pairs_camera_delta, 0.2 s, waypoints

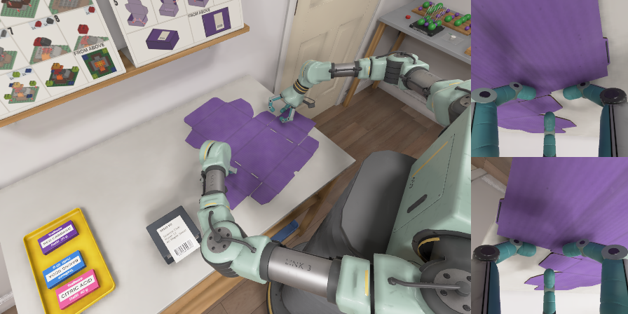R 183 -184 1153, -44 54 72, -59 43 -68, 44, tips 0 -30 133, 26 15 132, -26 15 132. L -71 43 979, -6 20 98, -68 71 -19, 45, tips 0 31 133, 26 -15 133, -26 -15 133. Base. Camera 1624, 2 -59 -80

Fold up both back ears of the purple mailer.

R: position x=+26 y=+15 z=-9 rotation rx=-0.1 ry=+2.1 rz=+2.8 grip=+1 thumb thumb_x=+0 thumb_y=-1 thumb_z=+0 index index_x=+0 index_y=+0 index_z=+0 middle middle_x=+0 middle_y=+0 middle_z=+0 | L: position x=+10 y=+3 z=+0 rotation rx=-0.2 ry=+2.5 rz=+2.6 grip=+1 thumb thumb_x=+0 thumb_y=+1 thumb_z=+1 index index_x=+0 index_y=+0 index_z=+0 middle middle_x=+0 middle_y=+0 middle_z=+0 | base forward=+0 left=+0 turn_left=+0.0
